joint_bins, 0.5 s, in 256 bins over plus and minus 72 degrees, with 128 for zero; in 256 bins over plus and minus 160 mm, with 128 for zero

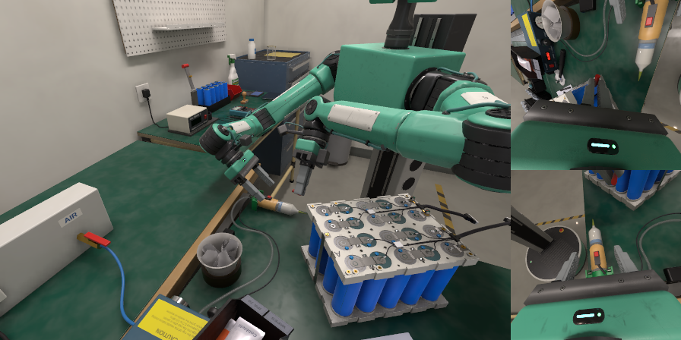R joints 59 2 -55 67 -83 97 -76, 555 126 59, -56 52 -65, 69 72 -1, 69. L joints 98 45 -103 132 -120 104 29, 506 238 121, 45 40 -80, -68 -42 -60, 7. Torso joints 511. Camera 796 690 505, -30 -80 -53, -94 35 0

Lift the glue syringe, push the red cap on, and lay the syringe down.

123 127 125 127 125 124 124 116 128 127 128 127 129 129 128 0 128
